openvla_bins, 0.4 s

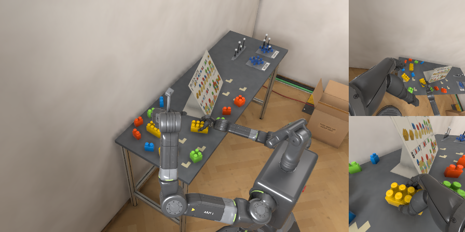R 166 64 2027, -62 47 63, 14 -72 68, 50, tips 15 13 124, 21 78 125, 4 78 126, -12 78 122, -27 77 109. L -13 -14 1270, 48 -7 88, 88 7 -47, 96, tips 15 12 123, 21 -106 124, 4 -106 125, -13 -107 122, -28 -104 102. Base. Camera 1540, 0 -69 -72

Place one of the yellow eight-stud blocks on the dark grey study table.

128 129 129 128 128 128 128 128 108 131 128 138 130 128 133 129 128 131 129 128 130 128 128 128 128 128 128 128 255 128 128 128 128 128 128 128 128 128 128 128 128 128 128 128 128 128 128
